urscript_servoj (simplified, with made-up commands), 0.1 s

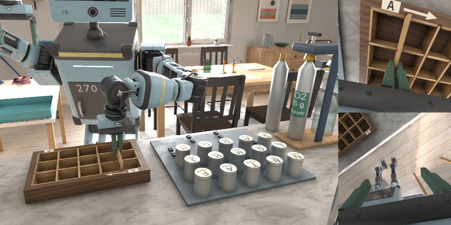R joints 155 42 -81 104 -47 115 -105, 345 -198 390, 0 0 -100, 0 -100 0, 110. L joints 106 34 -78 93 88 -99 -101, 517 167 71, -7 -2 -100, 35 -94 0, 4. Torso joints 435. Base. Camera 1319 356 505, -94 -2 -35, -3 100 1
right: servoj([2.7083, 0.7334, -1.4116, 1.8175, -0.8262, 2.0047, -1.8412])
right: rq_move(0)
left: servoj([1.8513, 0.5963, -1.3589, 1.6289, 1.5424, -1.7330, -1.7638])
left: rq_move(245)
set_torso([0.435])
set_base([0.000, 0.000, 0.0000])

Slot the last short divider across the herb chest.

right: servoj([2.7075, 0.7321, -1.4122, 1.8158, -0.8273, 2.0048, -1.8422])
left: servoj([1.8415, 0.5930, -1.3629, 1.6175, 1.5328, -1.7236, -1.7721])
left: rq_move(255)
